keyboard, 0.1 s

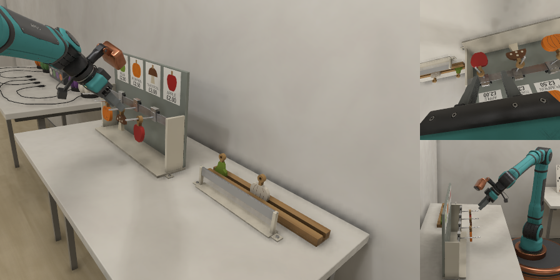R -270 278 925, 50 75 43, -65 0 76, 48. Camera 1271, 3 38 93, 100 -7 0

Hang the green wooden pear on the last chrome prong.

> d18 r3 s15
